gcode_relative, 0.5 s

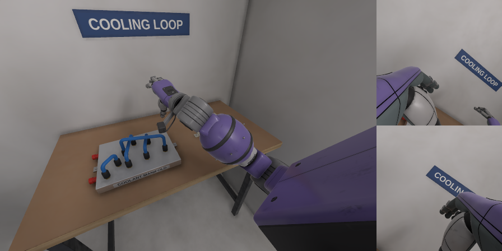R 591 -262 238, 77 -10 -63, 64 -1 77, 96, tips 15 -12 123, 21 106 124, 4 106 125, -12 107 122. L 466 89 322, 14 -96 -25, -99 -11 -10, 96, tips 15 12 123, 21 -106 124, 4 -106 125, -13 -107 122. Camera 158 -56 458, 63 -52 -58, -64 -77 0

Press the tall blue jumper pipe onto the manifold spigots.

M2
